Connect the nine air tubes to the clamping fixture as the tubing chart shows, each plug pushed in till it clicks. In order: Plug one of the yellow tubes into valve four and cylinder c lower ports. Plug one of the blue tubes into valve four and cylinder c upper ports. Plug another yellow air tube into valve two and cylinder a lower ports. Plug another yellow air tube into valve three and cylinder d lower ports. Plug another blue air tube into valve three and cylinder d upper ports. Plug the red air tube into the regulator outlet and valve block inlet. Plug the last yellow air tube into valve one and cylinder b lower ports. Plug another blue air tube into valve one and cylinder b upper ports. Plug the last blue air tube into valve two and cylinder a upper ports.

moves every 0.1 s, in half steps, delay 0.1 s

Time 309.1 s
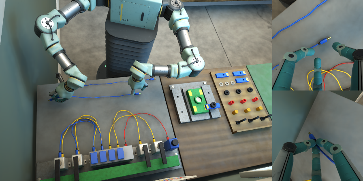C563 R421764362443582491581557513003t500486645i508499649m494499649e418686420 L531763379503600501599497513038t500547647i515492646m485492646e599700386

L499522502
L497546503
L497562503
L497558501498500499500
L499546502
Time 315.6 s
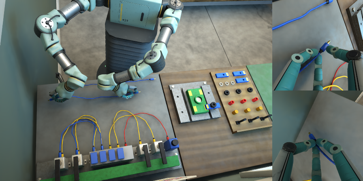C563 R421764362443582491581557513003t500486645i508499649m494499649e418686420 L528774378567573509573432510015t500530647i508497648m492498648e548699390

Lt500495500
Lt500495500
Lt500495500
Lt500495500
L503496503t500495500
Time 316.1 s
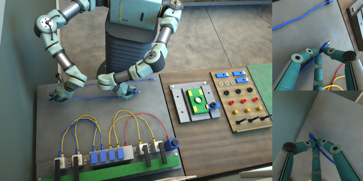C563 R421764362443582491581557513003t500486645i508499649m494499649e418686420 L527774378567573509573432510010t500523647i508497648m492498648e548699390

L503490503t500495500
L501482503t500495500
L499470502500500506500t500495500
L497458501498500514500t500495500
L497448501498500521500t500495500e545466486
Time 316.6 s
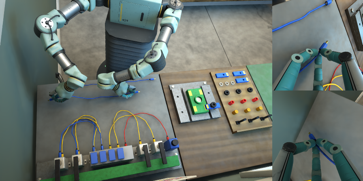C563 R421764362443582491581557513003t500486645i508499649m494499649e418686420 L527772378566574509574433510005t500515647i508497648m492497649e549697390

L500446500497500523500t500495500
L499460502498500516500t500498499i494502497m507502497
Lt500495497i488506494m513506494
Lt500495497i487506493m513506493
hold
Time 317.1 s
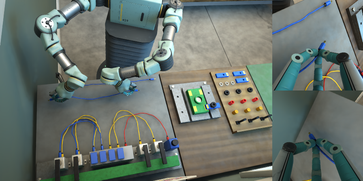C563 R422764362443582491581557513003t500486645i508499649m494499649e418686420 L526764378557582508581442511002t500511646i508498648m493498649e557690387

L502496501
hold
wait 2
L506498502
hold
hold
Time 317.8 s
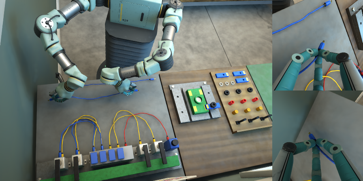C563 R421764362443582491581557513003t500486645i508499649m494499649e418686420 L526764378557582508581442511001t500511646i508498648m493498648e557690387

hold
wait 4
R502488501501490498500 L506488500501510503500
R503478499501480498500 L509480499500520504500
R511466494502468496500 L514468493500534504500
R526462489502458496500 L516464487498542504500
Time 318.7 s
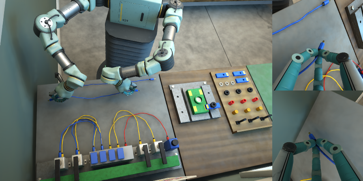C563 R421763361444582489581557516003t500486645i508499649m494499649e417686421 L527763378557582505582443507001t500511646i508498648m493498648e558689387

R543460479502454496500 L516462476499548502500
R561464469500452496500 L518464466497550501500
R577468461499452497500 L519468454497550501500e538512492
R591472453496450498500 L520472446496550498500
R601476449494450500500 L521476439494548498500
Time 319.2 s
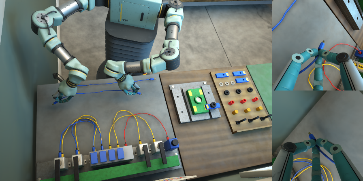C563 R430756356453584473573554541003t500486645i508499649m494499649e415684423 L530756372554583486581444481001t500511646i508498648m493498648e565686386

R607478445491452501500 L521480433491548496500
R612482445490454502500 L523484429489548495500e542532494
R615486442490454502500 L522486427488550493500e545536495
R616490440488456504500 L522488422488548493500
R615494437488456504500 L520494422486548492500
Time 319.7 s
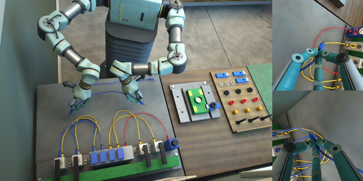C563 R452752344465582455555557561003t500486645i508499649m494499649e423686417 L534752357547580464568440457001t500511646i508498648m493498648e574691385

R615496437485456505500 L519496419484548491500
R613498437483456504500 L520498422483546489500
R611500436481456505500i484496492e561532469 L519500423481546488500
R607504436481456505500 L518504425479544487500
R599506439478456506500 L515506428478544486500e545576517
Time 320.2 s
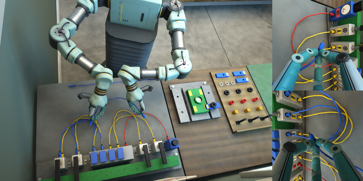C563 R476752329480576438532565569003t500486645i508499649m494499649e435691410 L537752339536573442547432444001t500511646i508498648m493498648e585705385

R593510443475456507500 L511508431478544486500e545564517
R583512446475456507500 L505510435478544486500e541546515
R576512447474456506500 L501510440475544487500e541522511
R565514453474458506500 L497512445473544487500
R556514458474460506500 L493514449473542487500
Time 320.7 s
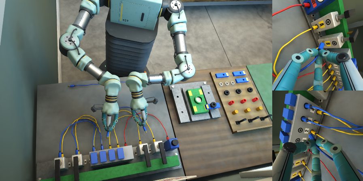C563 R496754316498564423507577563003t500486645i508499649m494499649e445699406 L539754323521560423522420444001t500511646i508498648m493498648e594716388

R544514468476466505500 L488512460477536488500
R533508479481474503500 L484508472482528490500
R519504491488484502500
hold
L496496500
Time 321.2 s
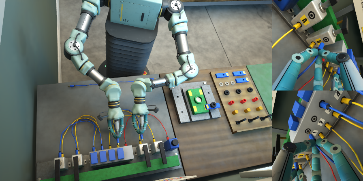C563 R506757309515552416491586551003t500486645i508499649m494499649e448706406 L536757315506546412503411454001t500511646i508498648m493498648e599717389

R498498504
hold
hold
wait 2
R496496505 L498496504
L497496503
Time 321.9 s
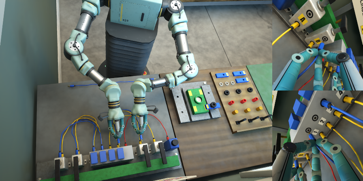C563 R506757309516551415491586550003t500486645i508499649m494499649e448706406 L536757314505546411503411454001t500511646i508498648m493498648e598717389

hold
hold
hold
hold
R497494497502500501500 L506494500496500500500
R493490491504498502500 L510490496492500499500
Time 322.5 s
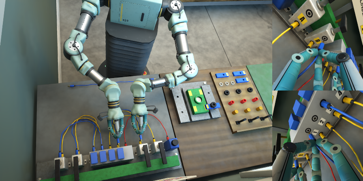C563 R506757309516551415491586550003t500486645i508499649m494499649e448706406 L535756314505546411503411454001t500511646i508498648m493498648e598717389

R496490490 L509494493
R499496491 L504498491
R504500495 L498500490
R507502494 L495502491
R508504497 L494502493
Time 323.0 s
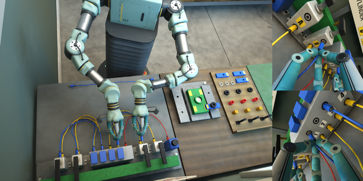C563 R506756306516553416490585552003t500486645i508499649m494499649e449704405 L537756312505543410502410457001t500511646i508498648m493498648e599717389

R506504496 L496502494
R504500495 L498500495
R500496494 L500496496
R499494493 L504494495
R497492492 L507492494
